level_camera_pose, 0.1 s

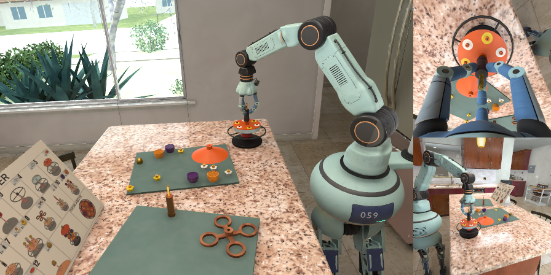R 159 509 1371, 0 100 3, 34 3 -94, 18, tips 0 -18 145, 15 8 144, -14 8 144. Base. Camera 1590, -3 42 91, 100 6 0
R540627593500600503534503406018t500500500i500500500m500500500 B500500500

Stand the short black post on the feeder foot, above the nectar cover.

R540627593502600503491503400003t500508496i488494493m510493494
